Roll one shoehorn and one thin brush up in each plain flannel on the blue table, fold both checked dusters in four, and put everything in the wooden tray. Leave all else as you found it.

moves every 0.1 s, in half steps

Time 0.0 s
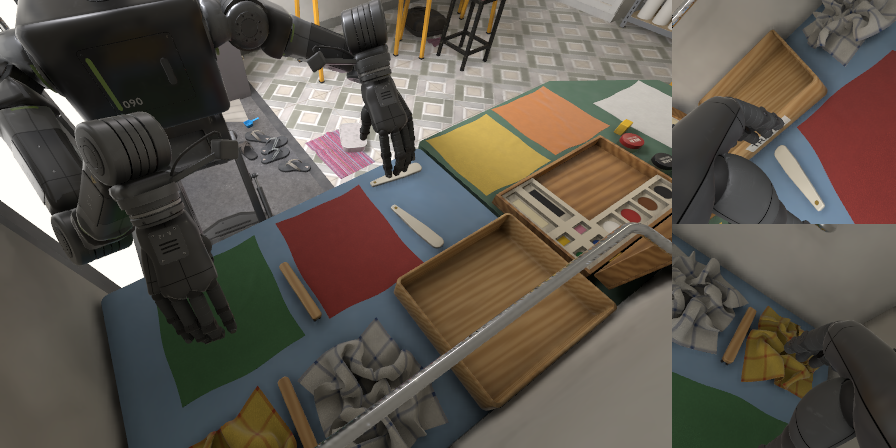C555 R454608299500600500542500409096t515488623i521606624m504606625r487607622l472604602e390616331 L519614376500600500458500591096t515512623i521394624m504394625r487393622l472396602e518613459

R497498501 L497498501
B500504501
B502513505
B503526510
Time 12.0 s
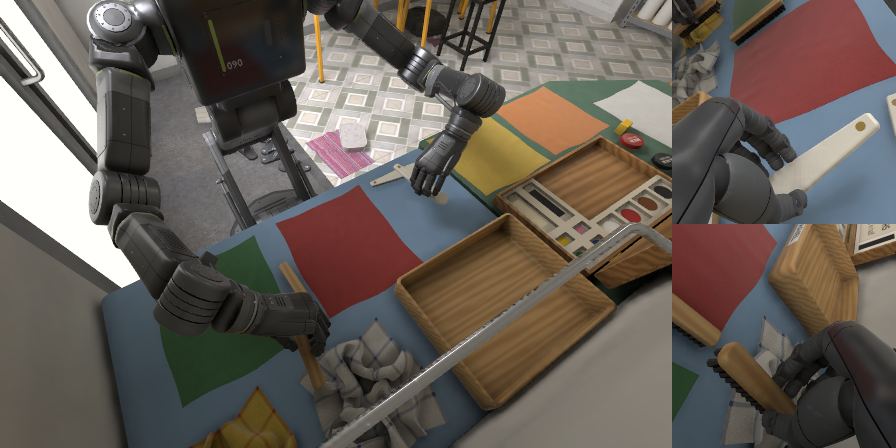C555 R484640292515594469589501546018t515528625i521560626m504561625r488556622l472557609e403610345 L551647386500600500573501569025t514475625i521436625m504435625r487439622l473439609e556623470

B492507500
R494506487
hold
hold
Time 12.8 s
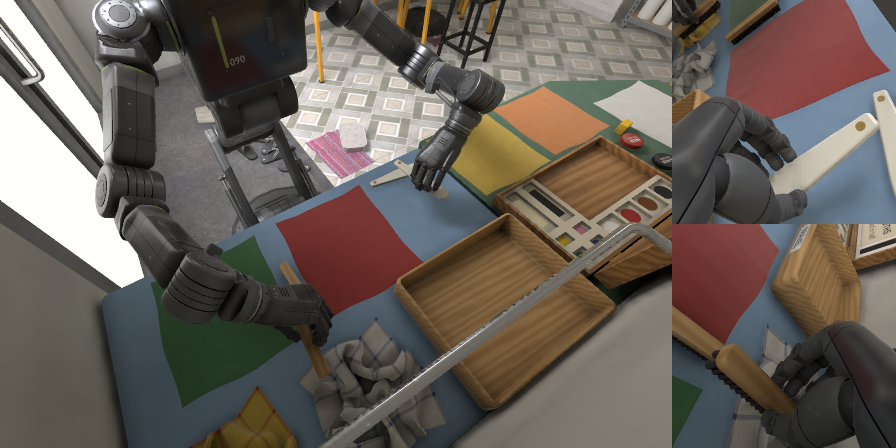C555 R484640294515594469589500546018t515528625i522560626m504561625r488554621l472557609e404610348 L551647388500600500573500569025t515475625i521436625m504435625r487439622l473439609e556623473

hold
hold
L497498501
L489498496500492500500
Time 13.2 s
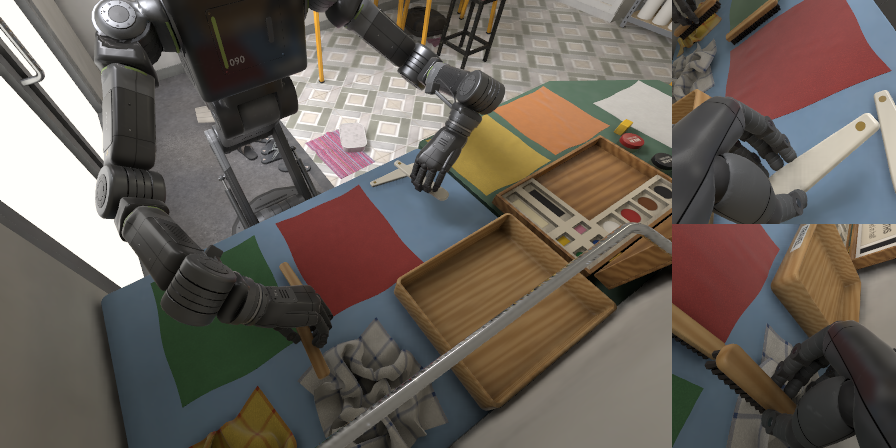C555 R484641294515594470589500546018t515528625i522560626m504561625r488554621l472557609e404610348 L551647387500600500573500569025t515475625i521436625m504435625r487439622l473439609e556623472

L478498490500484500500
L465496484500478500500t502485496
L459496478498472499500
L455498476498470499500
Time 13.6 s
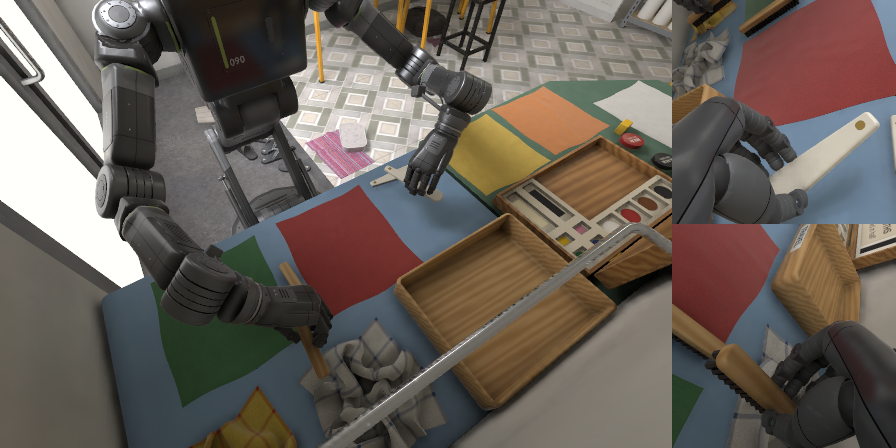C555 R484641294515594470589500546018t515528625i522560626m504561625r488554621l472557609e404610348 L545647384500600500561500579025t515475624i521436625m504435625r487440621l473439609e554626472

L455498478500470500500
L455498478500470500500
L455500476500468500500
L457500477500468500500
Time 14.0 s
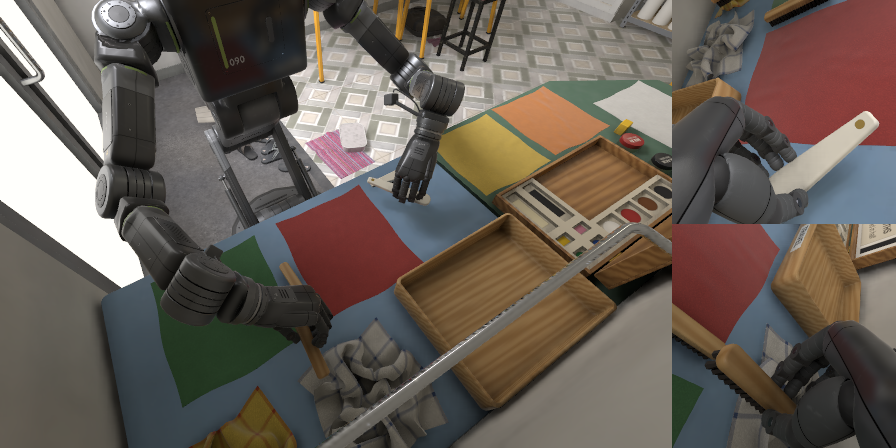C555 R484641294515594470589500546018t515528625i522560626m504561625r488554621l472557609e404610348 L537647379499600500545500589025t516475624i521436625m504435625r487440621l473439609e551629470

L457500477501470498500
L457500477499470497500
L455500476498470499500
L457502479500470500500
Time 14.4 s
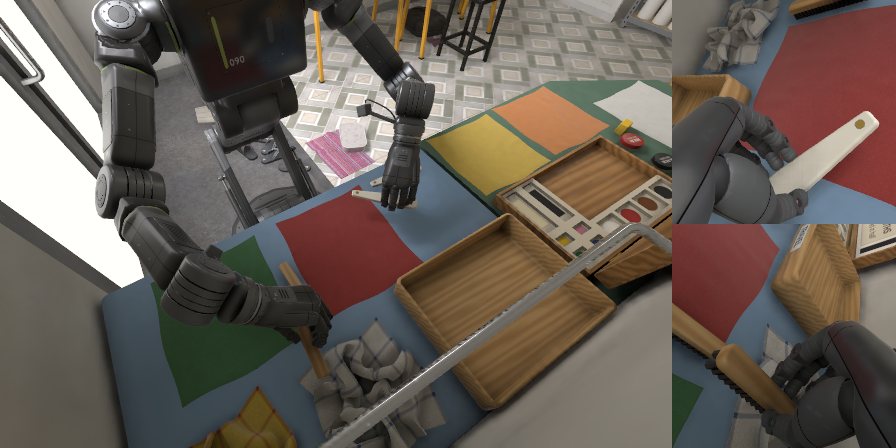C555 R484641294515594470589500546018t515528625i522560626m504561625r488554621l472557609e404610348 L527648373500600500522500598025t516475624i521436625m504435625r487440621l473439609e546633465

L457502479500470500500
L457502477500470500500
L455500476500470500500
L455502476500470500500
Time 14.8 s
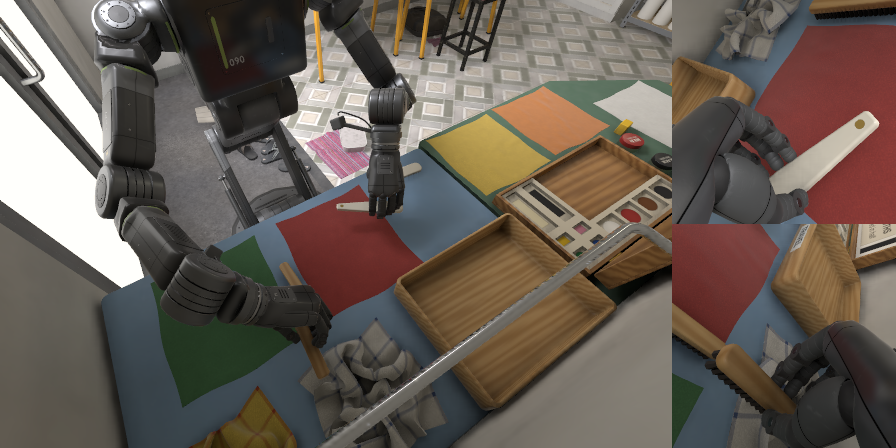C555 R484641294515594470589500546018t515528625i522560626m504561625r488554621l472557609e404610348 L520649369500600500503500600025t516475624i521436625m504435625r487440621l473439609e539637458

L457502477498470499500
Ri498488496 L455506476498468499500
L453508476500466500500
L452518475501466498500e461504459
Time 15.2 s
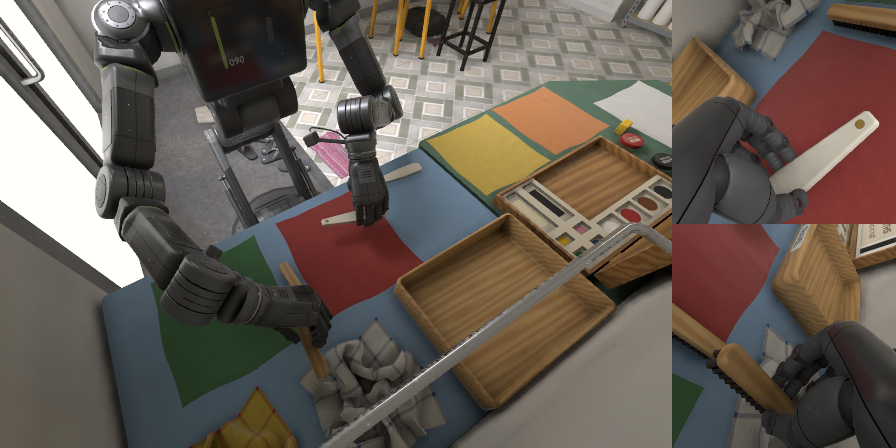C555 R484641294515594470589500546018t515528625i521560626m504561625r488554621l472557609e404610348 L509650363499600500477500597025t516475624i521436625m504435625r487440621l473439609e529641450

L452526473501466498500e479492461
L465534479500476500500t500485496e496490475
L482534490498486499500e498498493
L496532501e498506506
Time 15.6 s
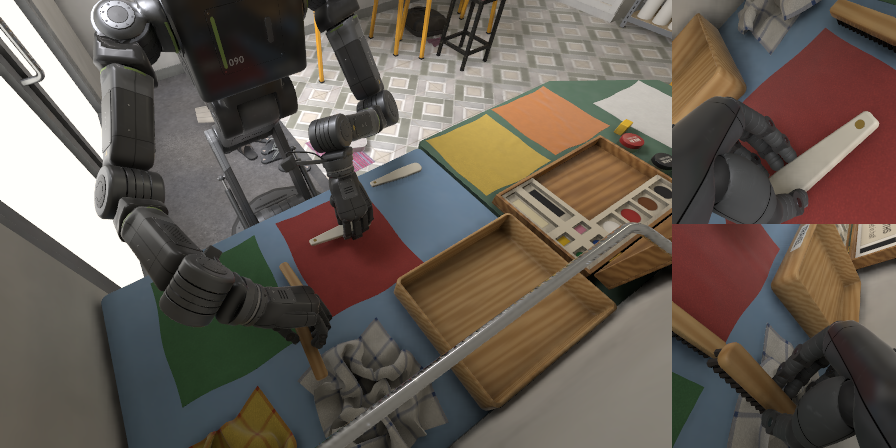C555 R483641293515594470589500546018t515528625i520560626m504561625r488554621l472557609e404610348 L502657358500600500460500592025t515475624i521436625m504435625r487440621l473439609e526640445

L499526504500498500500e497506509
L501516504
L499504502
hold
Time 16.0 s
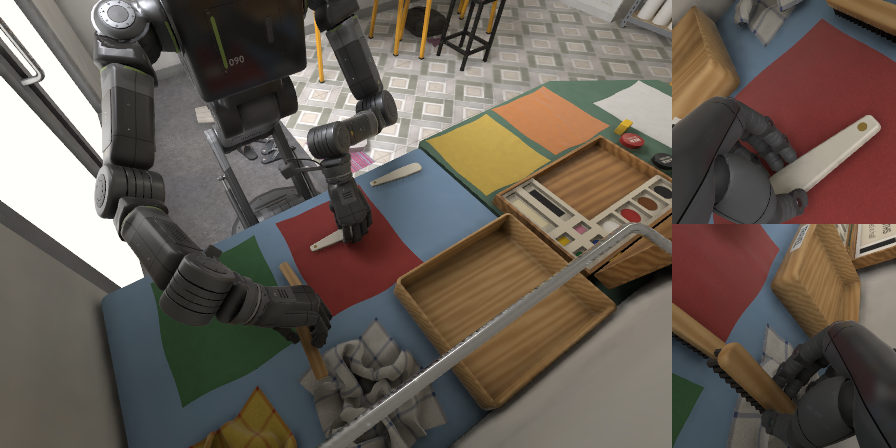C555 R483641294516594470589500546018t515528625i520560626m504561625r488554621l472557609e404610348 L502661358501600500459500591025t515475624i521436625m504435625r487440621l473439609e526640446

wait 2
Lt500492498i500504499m500503499
Lt500499500i500500501m500500501
Lt500501500i500499500m500499500r500499500l500499500
Lt500501500i500498500m500498500r500498500l500498500
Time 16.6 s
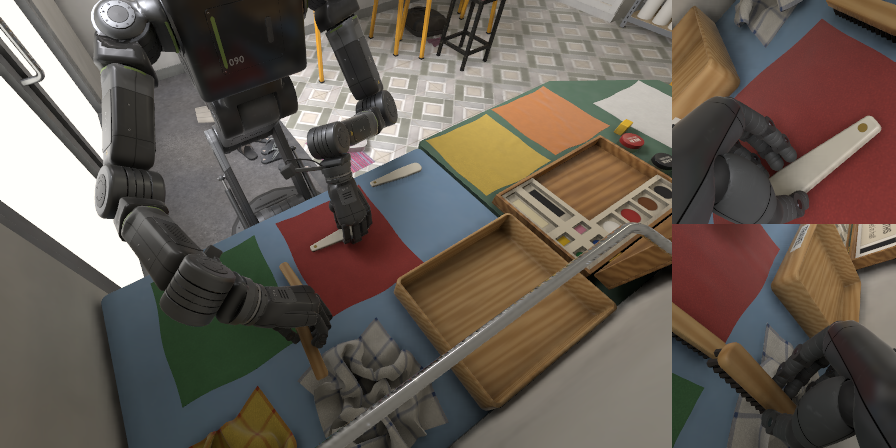C555 R484641294515594470589500546018t515528625i520560626m504561625r488554621l472557609e404610348 L502661358501600500459500591028t515477625i521435626m504434625r487440621l473438609e526640446

Lt500502499i500498499m500497499r500497500l500497500
L501500503t500502500i500497500m500497500r500496500l500496500
Lt500507500i500491500m500492500r500487500l500488500
Lt500504500r500487500l500486500
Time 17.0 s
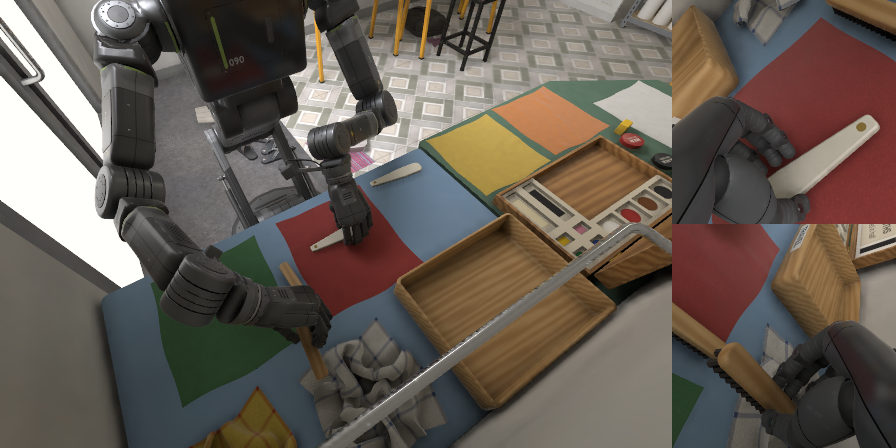C555 R484641293516594470589500546018t515528625i520560626m504561625r488554621l472557609e404610348 L502661358500600500459500591038t515481624i521429626m504429625r487431621l473430609e526641446

Lm500494500l500489500
hold
hold
hold
L501486503
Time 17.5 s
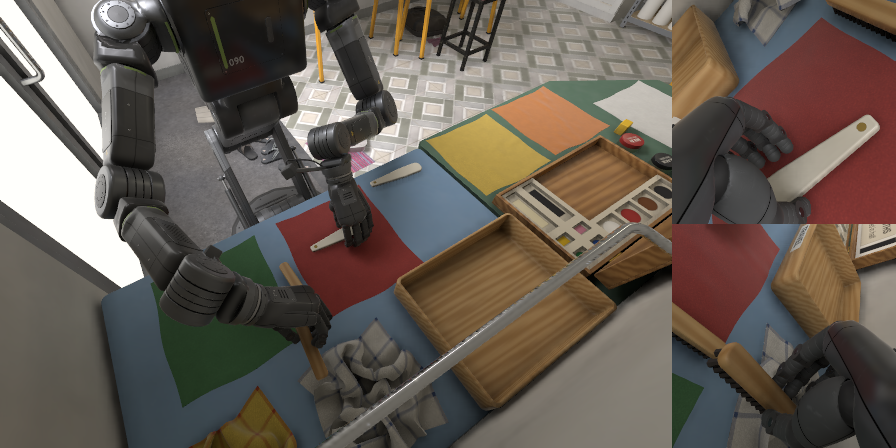C555 R484641293515594470589500546018t515528625i520560626m504561625r488554621l472557609e404610348 L502661358500600500459500591043t515482624i521425626m504425625r487424621l473422609e526640446

L502462505
L510446514t500499500
L522446529500502500500
L539452545500504500500
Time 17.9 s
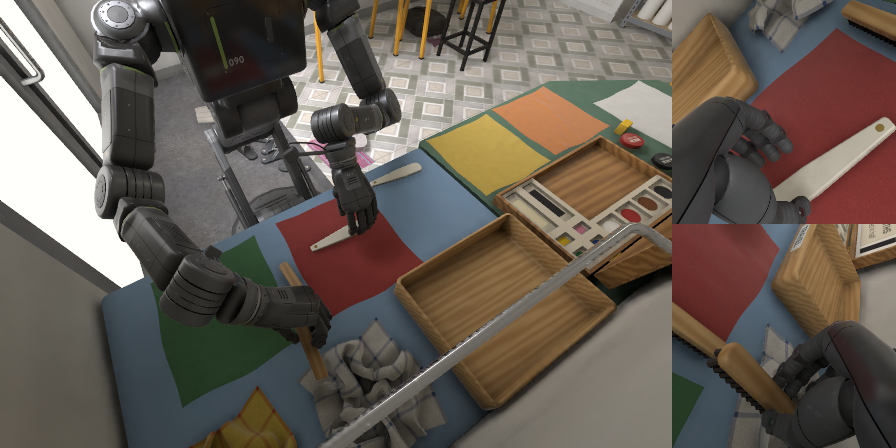C555 R483641293516594470589500546018t515528625i520560626m504561625r488554621l472557609e404610348 L505651362501600500460500592042t515482624i521425626m504425625r487424621l473422609e528639446

L557462562500508500500
Rt501514497m500498500 L566472571499508502500
L570480575500508500500
L566486571502508501500
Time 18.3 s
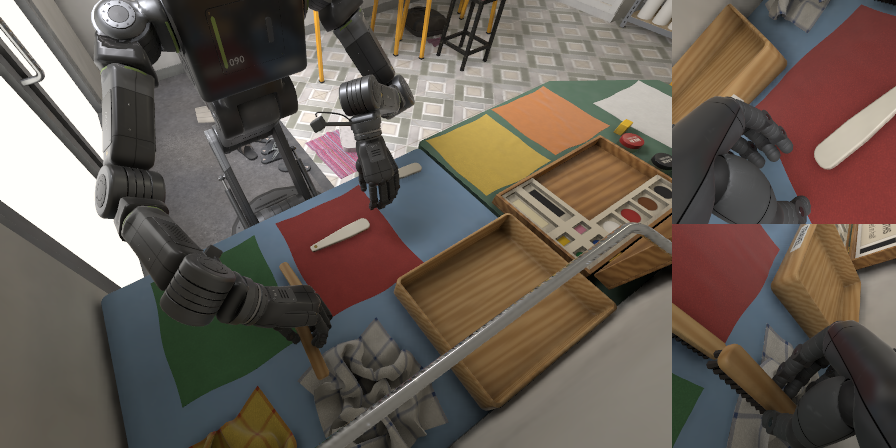C555 R484641294516594470589500546018t515528625i520560626m504561625r488554621l472557609e404610348 L518646376500600500465501594042t515481624i521425626m504425625r487424621l473422609e539637459

L566492567502508501500e552478581
L564494566500506500500
L564494566500506500500
L560494565500506500500
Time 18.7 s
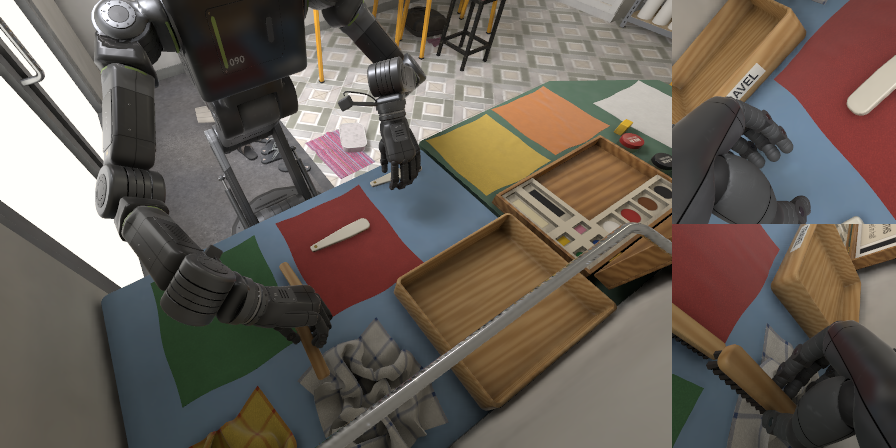C555 R484641294515594470589500546018t514528625i520560626m504561626r488554621l472557609e404610348 L532645390500600500470500595042t515481624i521425626m504425625r487424621l473422609e548633477

L556496559500504500500
L546498550
L536498538500502500500
L521498524
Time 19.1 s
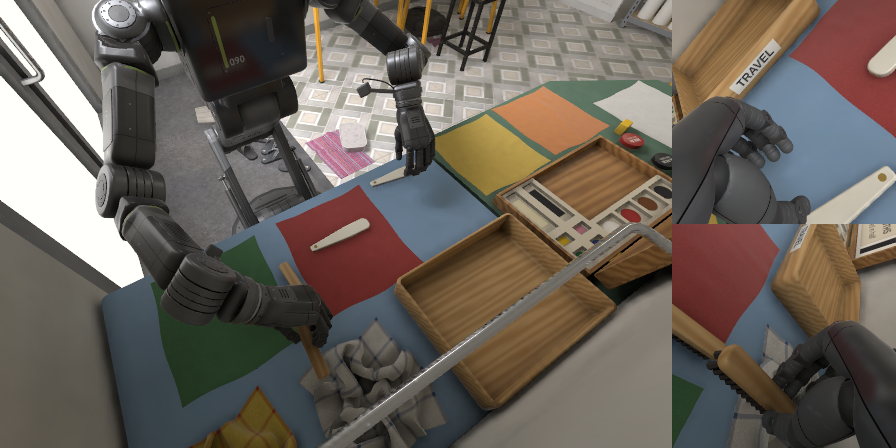C555 R484641294515594470589500546018t514528625i520560626m504561626r488554621l472557609e404610348 L540645400500600500472500596042t515481624i521425626m504425625r487424621l473422609e553626493

hold
hold
hold
hold
R502498520500510500500
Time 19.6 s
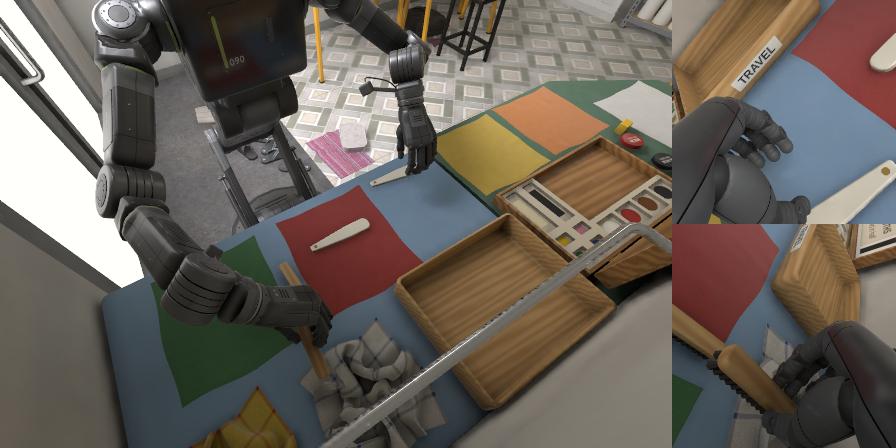C555 R484641294515594470589500546018t514528625i520560626m504561626r488554621l472557609e404610348 L541645400500600500472500596042t515481624i521425626m504425625r487424621l473422609e553625495

R504498537500520500500
R508500558500528500500
R511498567500534500500
R514500570501538498500
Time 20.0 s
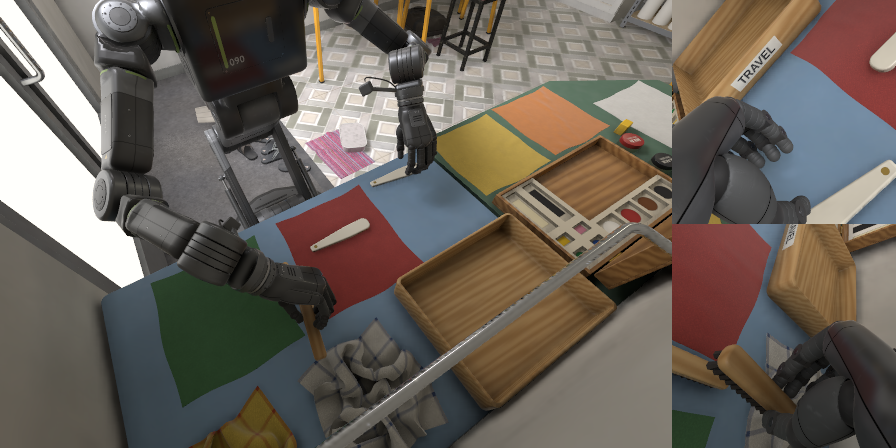C555 R485641302510594468595501532018t514528625i520560626m504561626r488554621l472557609e397616351 L541645400500600500472500596042t515481624i521425626m504425625r487424621l473422609e553625495

R516500571501538498500
R515500568500538500500
R514500564500538500500
R517500563500540500500
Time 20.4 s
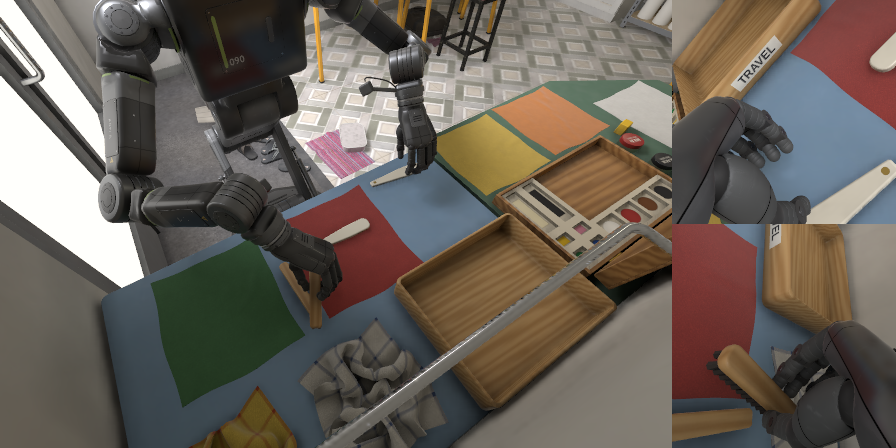C555 R488641318500594465600500502018t514528625i520560626m504561626r488554621l472557609e396623355 L541645400500600500471500596042t515481624i521425626m504425625r487424621l473422609e553625495

R517502561500540500500
R516502558502538501500
R517504556502538501500
R517504555500538500500
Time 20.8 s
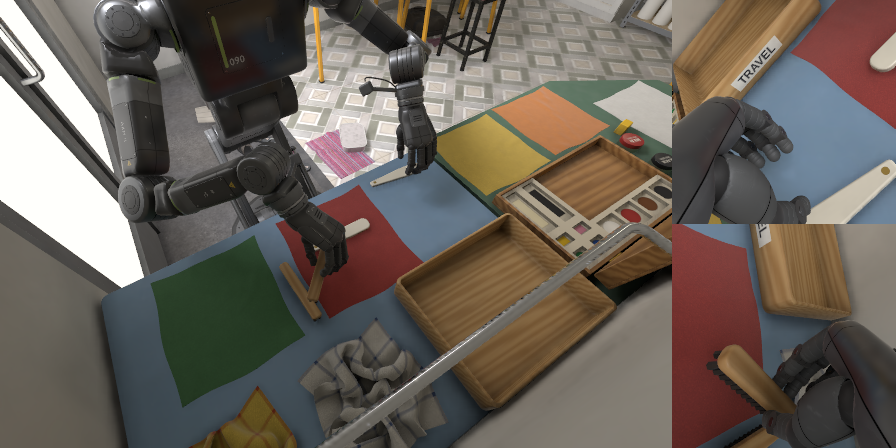C555 R491642330491594467596500474018t514528625i520560626m504561626r488554621l472557609e402628360 L541645400500600500471500596042t515481624i521425626m504425625r487424621l473422609e553625495

R518506553500538500500
R519508551500538500500
R519510549500538500500e548510521
R517512548500538500500e546502514
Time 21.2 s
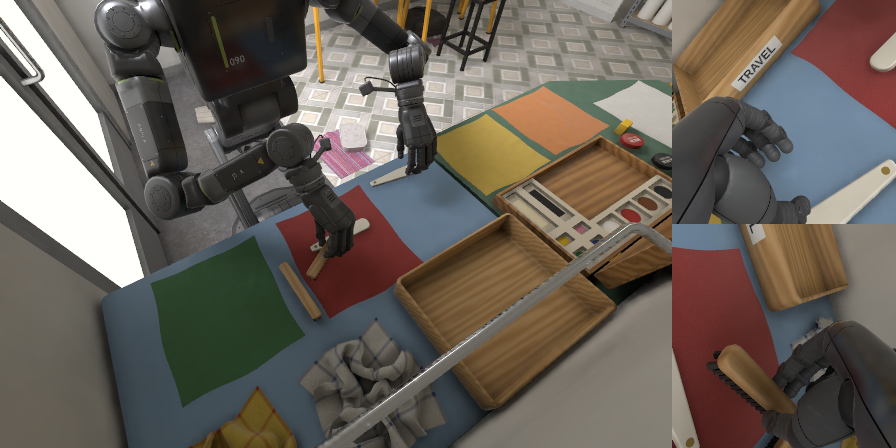C555 R495644341482594471586500448018t514528625i520560626m504561626r488554621l472557609e412632365 L541645400500600500471500596042t515481624i521425626m504425625r487424621l473422609e553625494

R518514546500538500500e549502519
R519518544500538500500e554508529
R519516544500538500500t503514496m500498499e553508535
R516516539500536500500
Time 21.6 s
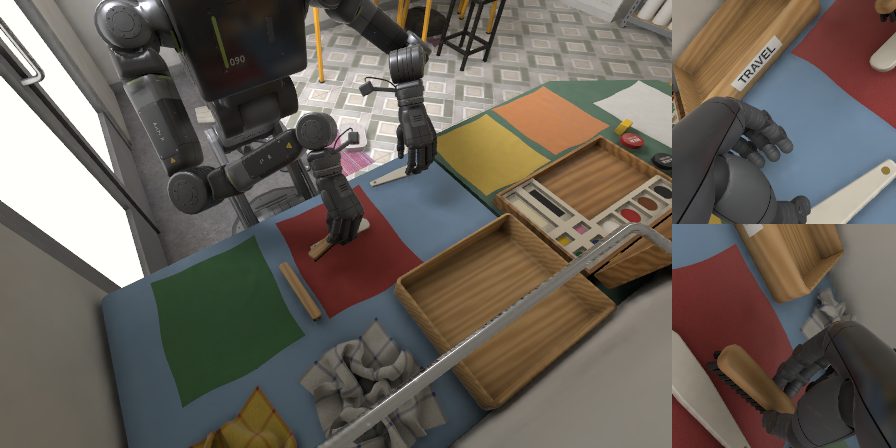C555 R499648351475594477568500427018t514528625i520560626m504561626r488554621l472557609e422633371 L541645400500600500471500596042t515481624i521425626m504425625r487424621l473422609e553625494

R514514532500530500500
R511512525500524500500
R507508517500518500500
R503504510
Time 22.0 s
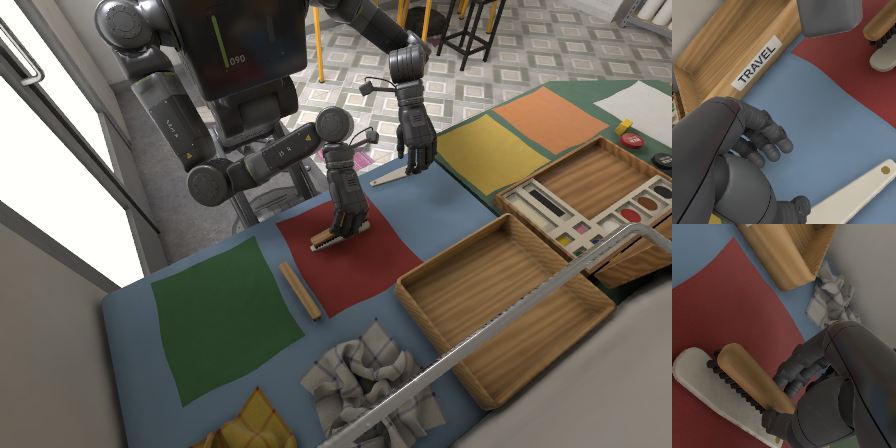C555 R501651356471594482553500415018t515528625i520560626m504561625r488554621l472557609e429634377 L541645400500600500471500596042t515481624i521425626m504425625r487424621l473422609e553625494

hold
hold
R498504499500500500500
R496510501
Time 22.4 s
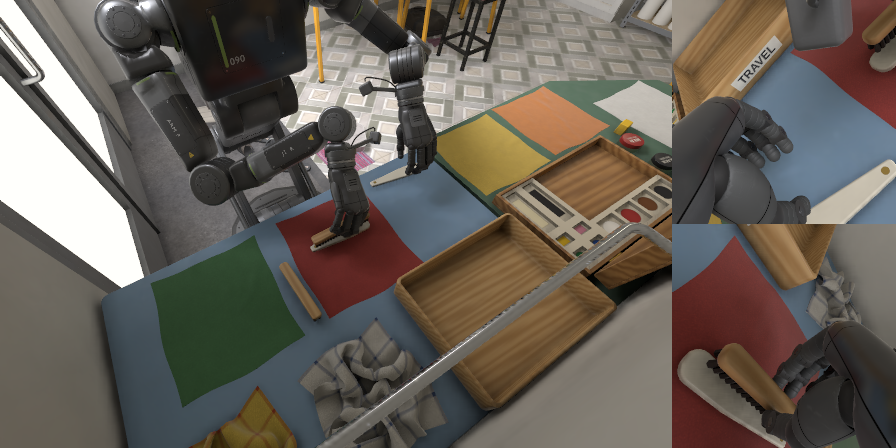C555 R501651357471594482552500415018t515528625i520560626m504561625r488554621l472557609e429634377 L541645400500600500472500596042t515481624i521425626m504425625r487424621l473422609e553625494

R496514501500502500500
R496512501
R497512503
R497512503
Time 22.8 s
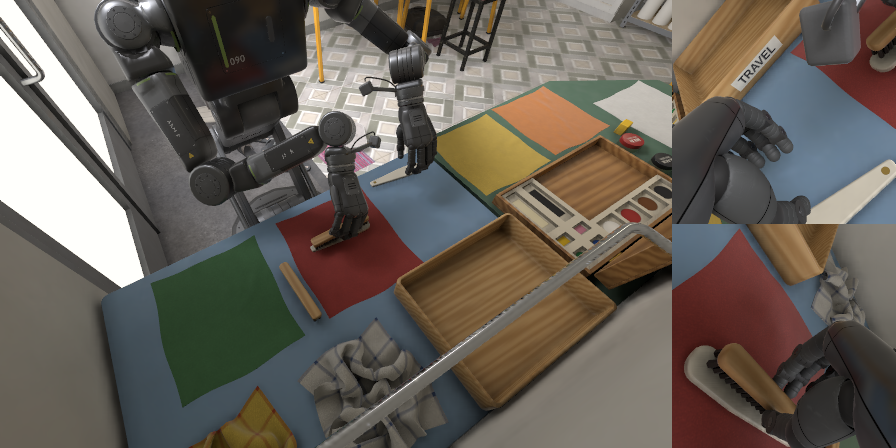C555 R501654357471594483551500414018t515528625i520560626m504561625r488554621l472557609e428635378 L541645400500600500472500596042t515481624i521425626m504425625r487424621l473422609e553625494

R497508501
hold
hold
Rt501511497i500491497 Lt500498500i500504499m500502500r501502501l500502500
Rt500504499i500497499m500499500 Lt500496500i500506499m500505500r501504501l500504500
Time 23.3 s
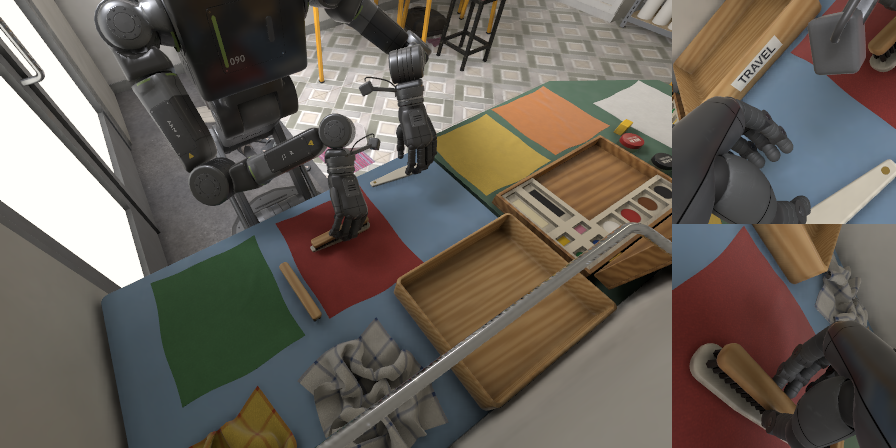C555 R501656357471594483551500414018t515528625i520560626m504561625r488554621l472557609e428636378 L541645400500600500471500596041t515481624i521425626m504425625r487424621l473422609e553625494

Rt500499500i500501500m500501500l500501500 Lt500496500i500505500r500505500
Rt500499500i500501500m500502500r500502500l500502500 Lt500496500m500504500r500504500l500504500
Rt500498500i500502500m500502500r500503500l500503500 Lt500498500i500499500m499500500
Rt500498500i500502500m500503500r500504500l500503500 Lt500493499i500503499m500501499
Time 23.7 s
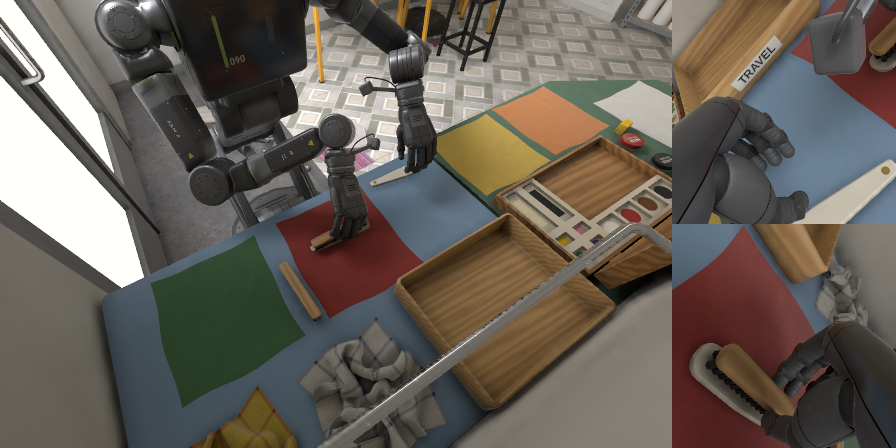C555 R501656357471594483551500414021t515526625i520562626m504563625r488555621l472558609e428636378 L541645400500600500471500596032t515477624i521430625m504430625r487429622l473427609e553625494

Rt500495500i500507500m500506500r500508500l500507500 Lt500501500i500501500m500500501
Rt500494500i500510500m500509500r500512500l501511500 Lt500496500i500503500m500502500
Rt500496500l501511500 Lt499502501i500499501m500501501
Ri500505499r500510501l500510500 Lt500497500i500501500m500501500
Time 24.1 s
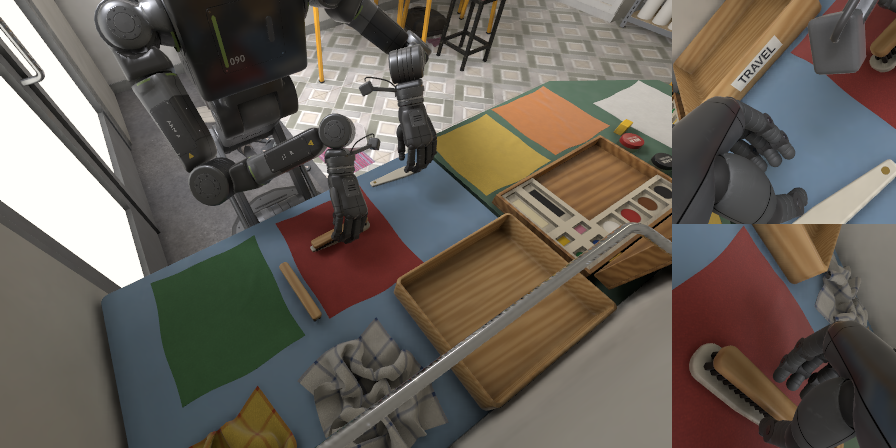C555 R501656357471594483551500414036t515521625i520571626m504571625r488567621l473569609e428636378 L541645400500600500471500596028t515474624i521432625m504431625r488430622l473428609e553625494

Lt500502500i500499500
Rt500501500 Lt500501500
R497494501
R496476501501500498500r500501500
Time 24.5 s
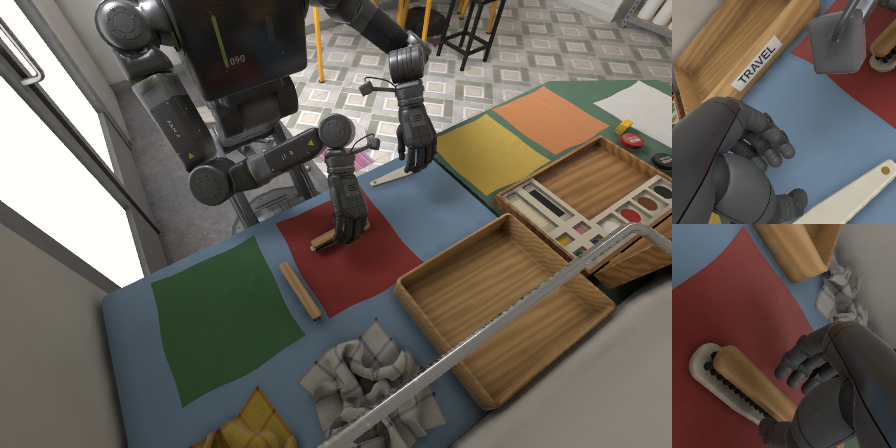C555 R501655357471594483551500414037t515521625i520573625m504573625r488572622l472575609e428636378 L541645400500600500471500596029t515475624i521431625m504431626r488430622l473428609e553625494

R494458498501500496500
R488454498504498493500
R475464500506494489500 L496498499
R450476504509488486500 L479504493
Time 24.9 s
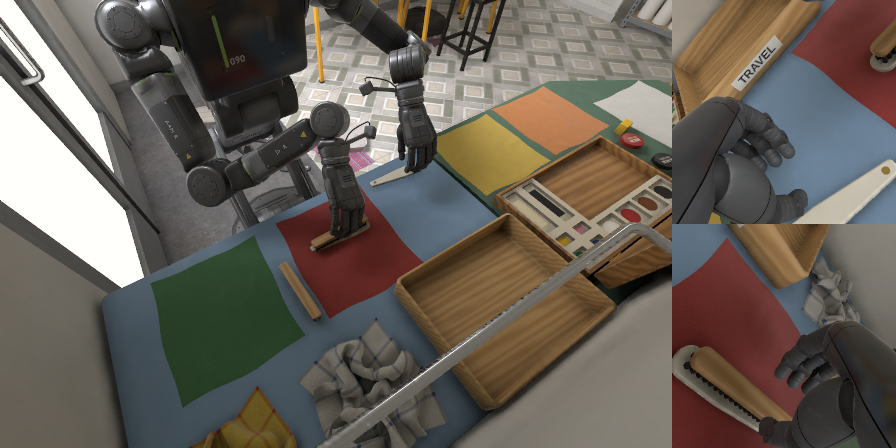C555 R499648357474595484552500415036t515521625i520573625m504573625r488573622l472575609e427635376 L541645400500600500471500596030t515475624i521431625m504431626r488430622l473428609e553625494

R427484509512482485500 L458510488
R418492512512482485500e404522484 L439516481
R420498513512482485500e395508474 L427520477
R425508515512484485500e393508486 L422524475
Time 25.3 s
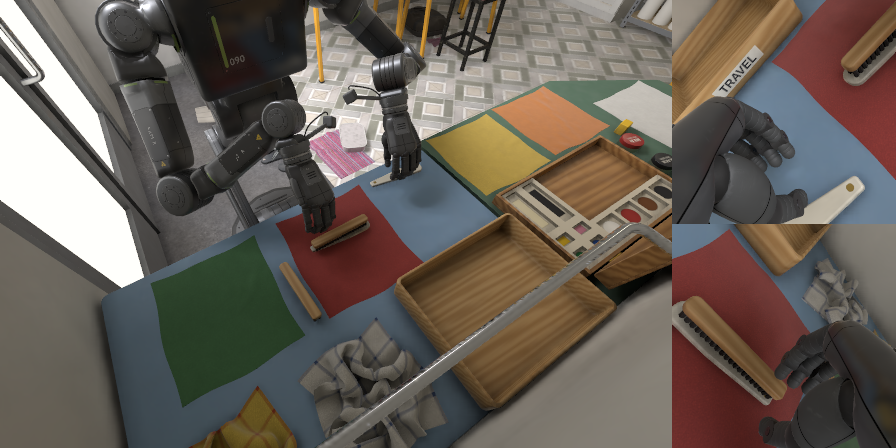C555 R484646360488599490563500423036t515521625i520573625m504573625r488573622l472575609e408639373 L530648397500600500472500596030t515475624i521431625m504431626r488430622l473428609e549632487

R432518515513486486500e396512507 L422522475
R442528516512488489500 L427522477
R449532514510490491500 L435518480
R462528512507492492500 L451514483
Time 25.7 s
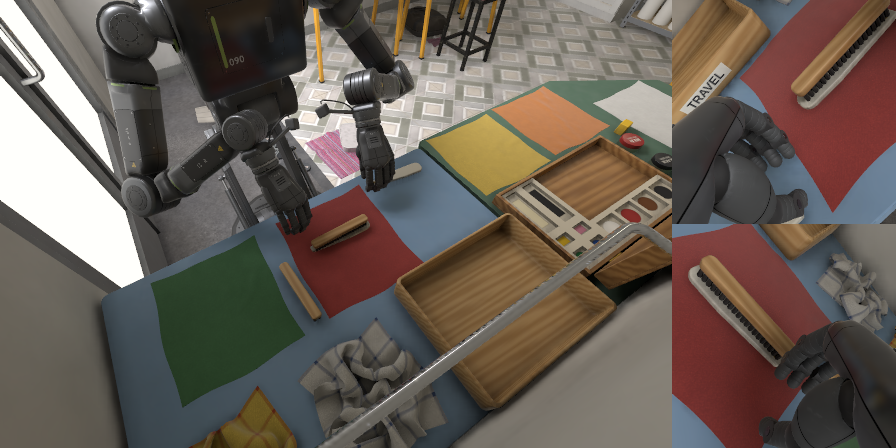C555 R472651363497600497570500429036t515521625i520573625m504573625r488573622l472575609e387642375 L515653392500600500471500596030t515475624i521431625m504431626r488430622l473428609e541639478

R471522509506494494500 L464510488
R486512504 L481506494
hold
hold
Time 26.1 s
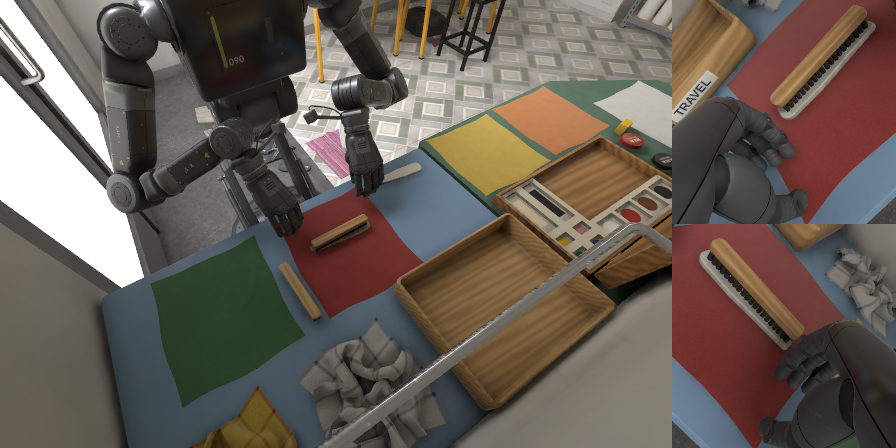C555 R468654364500600500572500431036t515521625i520573625m504573625r488573622l472575609e380642378 L510654390500600500471500596030t515475624i521431625m504431626r488430622l473428609e537641475

hold
hold
hold
R502500501
hold
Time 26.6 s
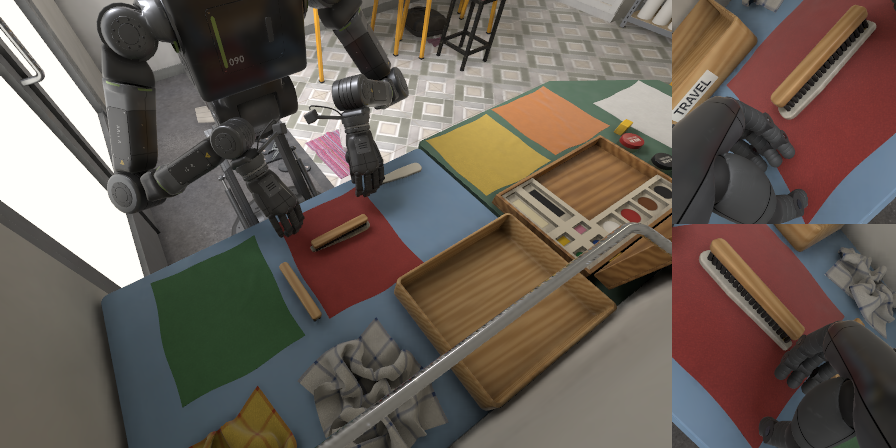C555 R468655364500600500572500431036t515521625i520573625m504573625r488573622l472575609e380642378 L510654390500600500472500596030t515475624i521431625m504431626r488430622l473428609e538641475

hold
hold
R499504502t500502500i501499501r500497500l500497500 L500504500
R499512504499500497500t501507499i500498500m500498500 L501512498498500499500
R499518504497500497500t500503500m500497500r500498500l500498500 L501518498496500499500
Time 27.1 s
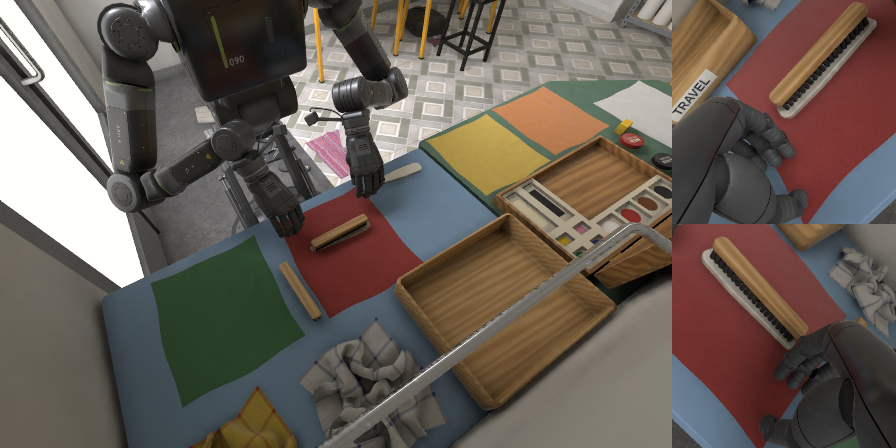C555 R468656364501600500572499431034t515523625i521572626m504572625r488571622l472573609e379642378 L511656390500600499471501596030t515475624i521431625m504431626r488430622l473428609e537642476

R499522504t500503499i500498499m500499499r500499500l500499500 L499522497
R499522504t500498500i500498500m500498500 L499522497
R499520502 L501520498
R500514500 L500516500
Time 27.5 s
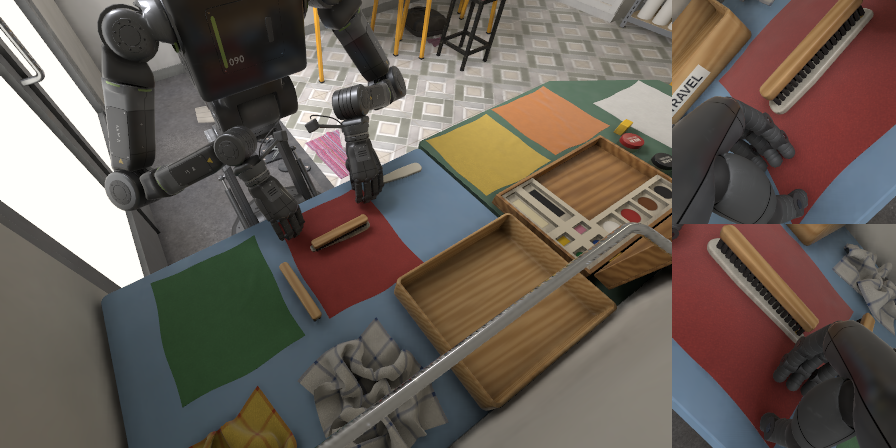C555 R468660365502600499572498431030t515525624i521570625m504570625r488570622l472572609e377643381 L511660389501600498472502596030t515475624i521431625m504431626r488430622l473428609e536642479

R500510500 L500510500
R500506500 L500504500498500499500
hold
R501504498500500500500
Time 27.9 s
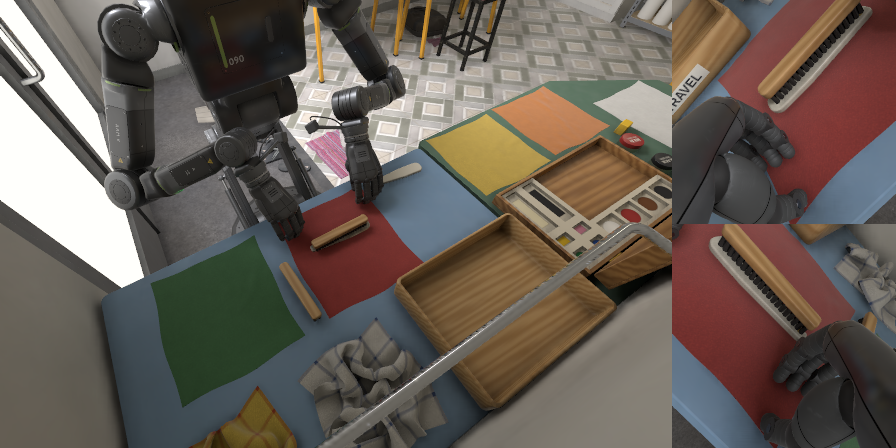C555 R468661365502600498572498431030t515524624i521569625m504569625r488570622l472572609e376643381 L510661389501600497472503596029t515475624i521431625m504431626r488430622l473428609e536642480

hold
Lt500501500
Rt500504500i500495500m500495500r500495500l501495500 Lt500496500i500504500m500506500r500505500l500505500
L501504498
Ri500495500m500495500r500495500l500495500 Li500504500r500506500l500505500
Rt500504500i500495500m500495500r500495500l500495500 Lt500496500i500504500m500506499r500506500l500505500
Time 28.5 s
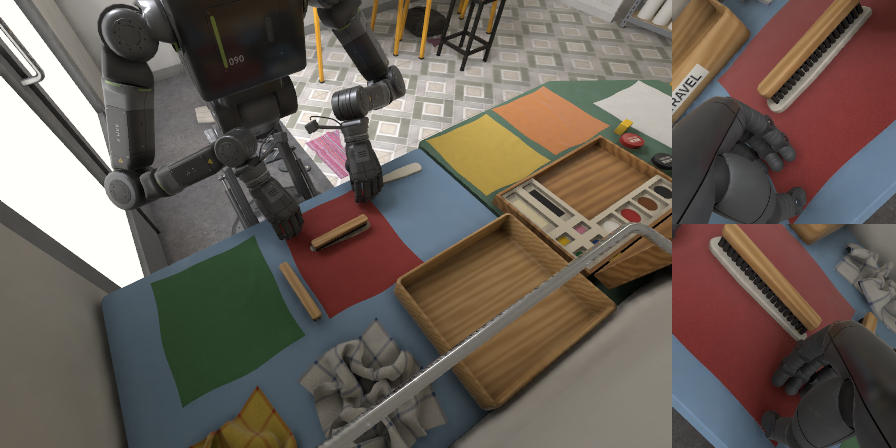C555 R468661365502600499572498431023t515527624i521565625m504564625r488565622l473567609e376643381 L510661389501600497472503596023t515473624i521435625m504436626r488435622l472432609e536642480

Rt500504500i500495500m500495500r500495500l500495500 Lt500496500i500504500m500506500r500506500l500505500
Ri500495500m500495500r500495500l500495500 Li500504500r500506500l500506500
Rt500504500i500495500m500494500r500495500l500495500 Lt501495500i500505500m500505500r500506500l500506500
Rt500504500i500495500m500494500r500495500l500495500 Lt501495500i500505500m500505500r500506500l500506500
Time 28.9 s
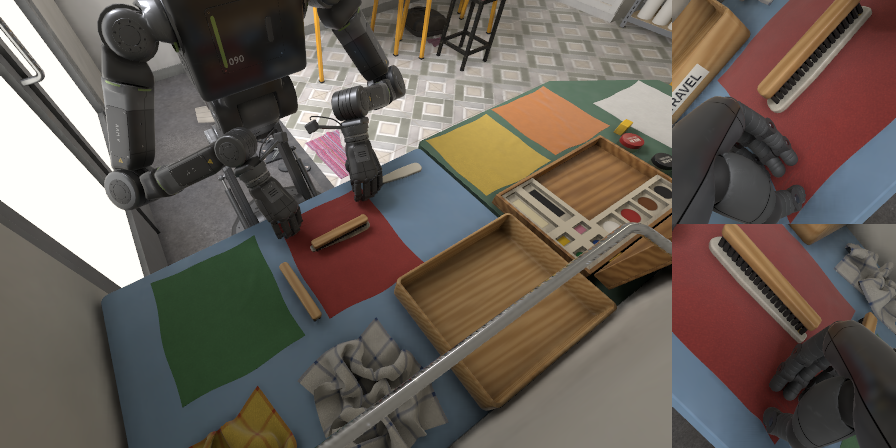C555 R468661365502600498572498431013t515530624i521559626m504559626r488559622l472561609e376643381 L510661389501600497472503596015t514471624i521439625m504442626r488442622l472439609e536642480

Rt500504500i500495500m500494500r500495500l500494500 Lt501495500i500505500m500506500r500506500l500506500
Rt500504500i500494500m500494500r500495500l500494500 Lt500494500i500505500m500505500r500506500l500506500
Rt500504501i500494500m500494500r500495500l500494500 Lt500494500i500505500m500506500r500506500l500506500
Rt500504500i500494499m500494499r500495500l500494500 Lt500493500i500505500m500506500r500506499l500506500
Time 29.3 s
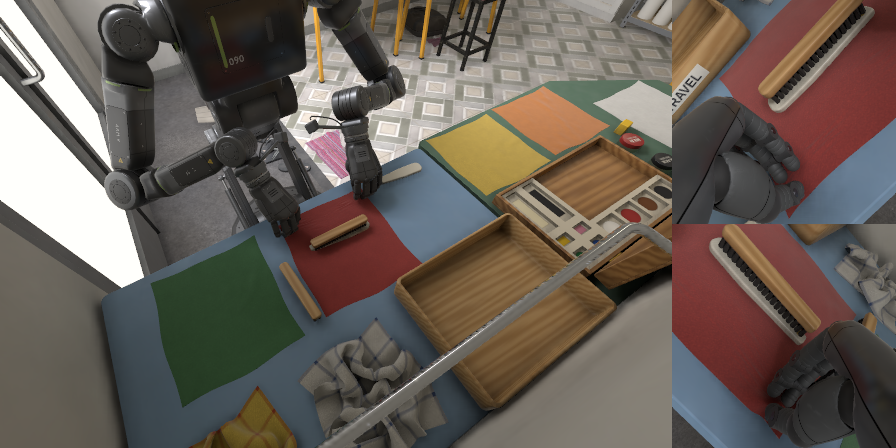C555 R468661365502600498572497431003t515534625i521553626m504552626r488553622l472554610e376643381 L510661389501600497472503596005t515467625i521445626m504449626r488449622l472446610e536642480

Rt500506500i500494499m500495500r500494500l500495500 Lt500493500i500505500
Rt500508499m500496499 Lt500492499i500506499
Rt500505499i500498499m500498499 Lt500491499
Rt501509498i500497499m501496499 Lt501491499i500504499
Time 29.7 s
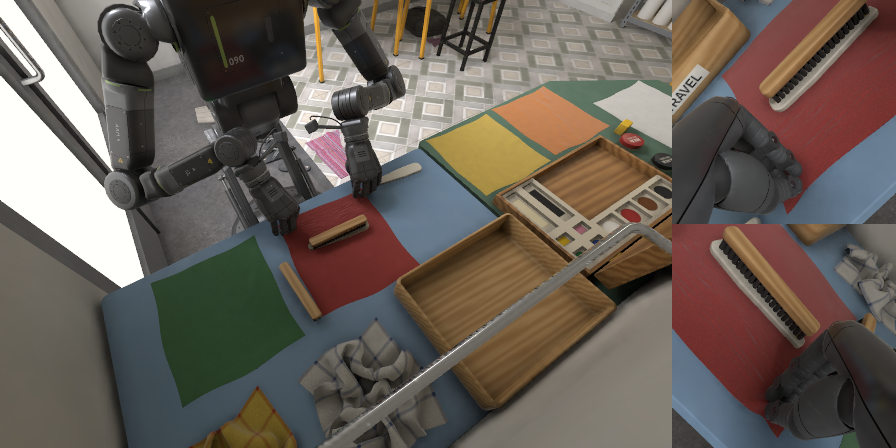C555 R468661365502600498572497431000t515536626i521548625m503549626r488548622l472550610e376643381 L510661389501600497472503596000t514462625i521451625m504453626r488453621l472451610e536642480

Rt501513496i500495498m501495498
Rt502515495i499494498 Lt501493498i500502499m500501499
Lt501490496i499505498m500503498
Lt502486495i499507498m500504498
